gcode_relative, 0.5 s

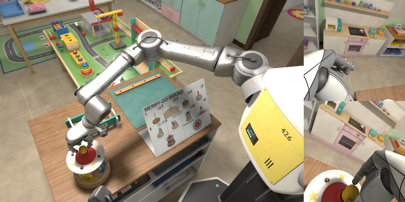R 743 -206 232, 0 0 -100, 98 20 0, 22, tips 14 24 134, 16 77 135, 7 47 80, -10 43 72. L 658 139 558, 13 -73 -67, -86 -42 30, 104, tips 9 10 133, 25 -112 135, 7 -113 135, -11 -113 131. Base. Camera 540 265 1009, -13 -67 -73, -99 16 3

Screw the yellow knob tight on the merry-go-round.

T1 G91 G1 X-0.6 Y-0.4 Z-0.3 A-0.4 B0.1 C-0.2 S1.7
T1 M100 (thumb) 0.4 6.1 0.2
T1 M100 (index) 0.6 -7.5 -0.2
